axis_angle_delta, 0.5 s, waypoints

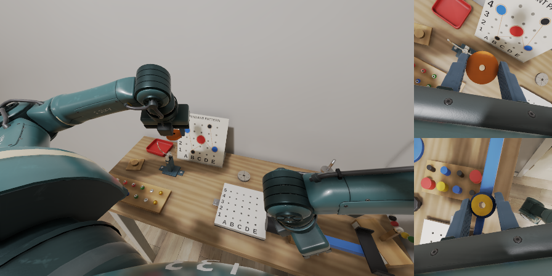R 349 -61 114, 33 -40 -85, -77 -64 0, 35. L 375 347 218, 41 29 -87, 56 -83 -1, 46. Base. Head 33 39. Camera 101 47 513, 65 42 -63, 55 -84 0

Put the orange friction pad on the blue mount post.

right position: 0.0 0.0 0.1; gripper: 2.5
left position: 6.1 -17.4 -0.1; rotation: 0.00 -0.01 -1.00 23.4; gripper: 3.7
base: 0.0 0.0 0.0
head: -0.1 0.0
